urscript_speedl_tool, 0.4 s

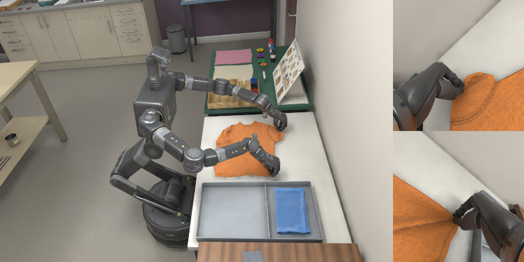R 230 1279 1239, 0 100 0, 99 0 -17, 0, tips 15 39 125, 22 51 126, 8 51 126, -13 47 122, -28 49 110. L 338 1278 1576, 0 100 1, -98 0 17, 0, tips 14 -38 125, 21 -50 126, 5 -50 125, -13 -47 121, -28 -49 110. Base. Camera 1305, -8 61 79, 99 13 0

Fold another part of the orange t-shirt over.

speedl(in_tool([0.003, -0.002, 0.000, 0.00, 0.00, 0.00]), a=5) # right
rq_move(255) # right
set_thumb([0.000, 0.000, 0.000]) # right
set_index([0.000, 0.000, 0.000]) # right
set_middle([0.000, 0.000, 0.000]) # right
set_ring([0.000, 0.000, 0.000]) # right
set_little([0.000, 0.000, 0.000]) # right
speedl(in_tool([-0.001, 0.001, 0.000, 0.00, 0.00, 0.00]), a=5) # left
rq_move(255) # left
set_thumb([0.000, 0.000, 0.000]) # left
set_index([0.000, 0.000, 0.000]) # left
set_middle([0.000, 0.000, 0.000]) # left
set_ring([0.000, 0.000, 0.000]) # left
set_little([0.000, 0.000, 0.000]) # left
set_base([0.000, 0.000, 0.000])
